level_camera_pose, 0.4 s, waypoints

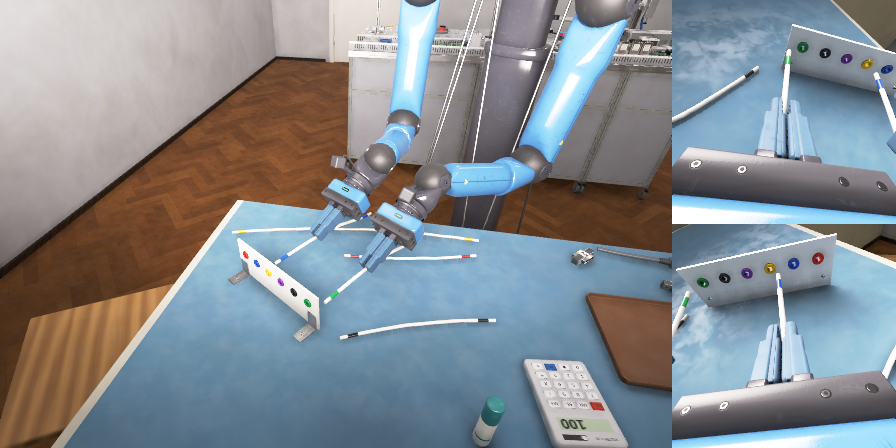R -39 533 687, -62 46 -63, -71 0 70, 6. L 64 532 584, -62 47 -63, -73 -5 69, 6. Camera 1347, 0 60 80, 100 0 0
R490633422438546437429500570006 L516633396438547437427495569006

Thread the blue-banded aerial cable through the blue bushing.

R484633425438545436428499570000 L511633398437546438430500571000
